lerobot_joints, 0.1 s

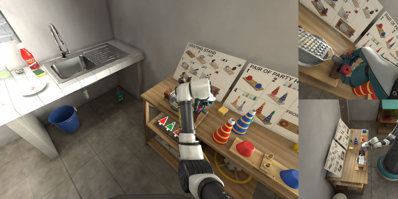R joints 34 -5 89 -31 -94 39, 562 -274 138, 0 0 -100, 68 -73 0, 36, tips 15 22 124, 24 73 125, 6 73 125, -10 40 64, -21 39 58. Torso joints 353. Base. Head -1 43. Camera 90 -3 657, 71 -1 -70, -1 -100 0
{"j1.pos": 33.8, "j2.pos": -4.7, "j3.pos": 89.5, "j4.pos": -30.8, "j5.pos": -93.8, "j6.pos": 38.8, "grip.pos": 38, "thumb_x.pos": 15.3, "thumb_y.pos": 21.6, "thumb_z.pos": 124.4, "index_x.pos": 23.7, "index_y.pos": 72.6, "index_z.pos": 124.7, "middle_x.pos": 5.9, "middle_y.pos": 72.8, "middle_z.pos": 125.1, "ring_x.pos": -9.8, "ring_y.pos": 39.9, "ring_z.pos": 64.2, "little_x.pos": -21.4, "little_y.pos": 39.2, "little_z.pos": 58.0, "t1.pos": 352.5, "forward.pos": 0.0, "left.pos": 0.0, "turn_left.pos": 0.0, "pan.pos": -0.6, "tilt.pos": 42.5}

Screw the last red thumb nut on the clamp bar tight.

{"j1.pos": 30.7, "j2.pos": 2.4, "j3.pos": 98.0, "j4.pos": -8.3, "j5.pos": -91.4, "j6.pos": 14.7, "grip.pos": 35, "thumb_x.pos": 15.3, "thumb_y.pos": 23.0, "thumb_z.pos": 123.9, "index_x.pos": 23.4, "index_y.pos": 71.6, "index_z.pos": 124.9, "middle_x.pos": 6.4, "middle_y.pos": 71.1, "middle_z.pos": 125.2, "ring_x.pos": -9.9, "ring_y.pos": 40.0, "ring_z.pos": 65.3, "little_x.pos": -21.3, "little_y.pos": 39.2, "little_z.pos": 59.4, "t1.pos": 352.5, "forward.pos": 0.0, "left.pos": -0.1, "turn_left.pos": 0.0, "pan.pos": -0.6, "tilt.pos": 42.5}
